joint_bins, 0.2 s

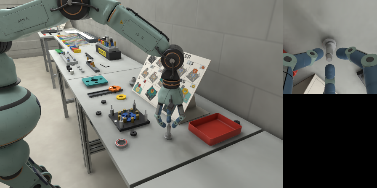R joints 51 63 59 4 56 -153, 409 -516 871, 0 0 -100, -18 98 0, 26, tips 0 -21 147, 18 10 147, -18 10 147. Torso joints 318. Base. Camera -131 -946 1305, 62 67 -42, 73 -68 0

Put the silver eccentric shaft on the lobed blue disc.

128 133 126 128 125 128 46 128 128 128 128 128 128 128 128 128 128 128 128 128
